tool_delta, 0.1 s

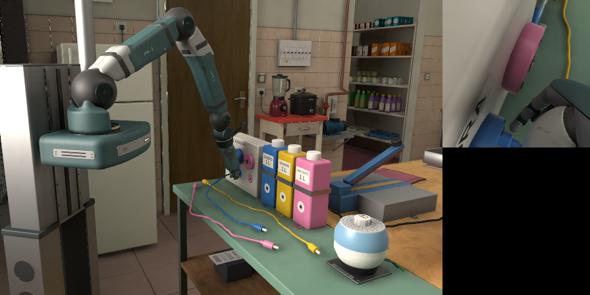R 51 416 1416, 6 68 73, 23 71 -67, 15, tips 17 26 124, 16 69 125, 7 45 66. Base. Camera 488, 0 22 98, 100 -1 0

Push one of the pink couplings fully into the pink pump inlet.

R492497485500500500501t499499501i500501500m500500506
